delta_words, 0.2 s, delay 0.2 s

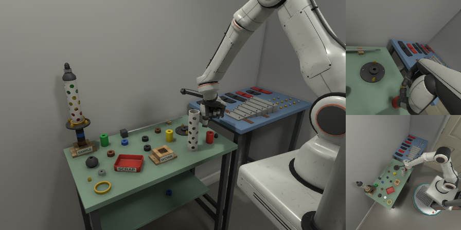R 173 527 1013, -2 100 1, 40 0 92, 0, tips 24 52 155, 26 80 158, 9 64 90, -15 61 81, -31 59 73. Base. Camera 1330, 0 42 91, 100 0 0

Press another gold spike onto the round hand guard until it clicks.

R left 88 down 23 away 64 ccw 12 tipright 1t501511495i502489495m500500500r500501499l501500500 B500500500
